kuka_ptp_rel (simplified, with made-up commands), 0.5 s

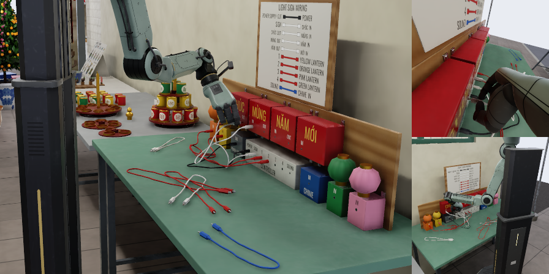R joints -60 13 81 -37 -103 138, 442 328 129, 34 16 -93, 23 -97 -9, 0, tips 22 43 129, 25 67 131, 8 54 75, -13 51 68. Torso joints 834. Base. Camera 313 -1598 546, 1 97 -23, 100 -1 2

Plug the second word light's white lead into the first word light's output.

PTP_REL {A1 0.60, A2 0.92, A3 -1.17, A4 -0.03, A5 0.55, A6 -0.34}
